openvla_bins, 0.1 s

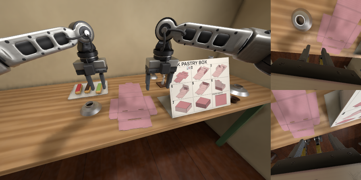R 99 -17 407, 0 83 56, 99 -9 14, 81. L -168 -15 418, 4 83 56, 99 -13 11, 39. Base. Camera 414, 0 -83 -56

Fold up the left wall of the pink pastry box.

121 131 144 127 129 128 181 126 133 141 128 130 127 73 128 128 128
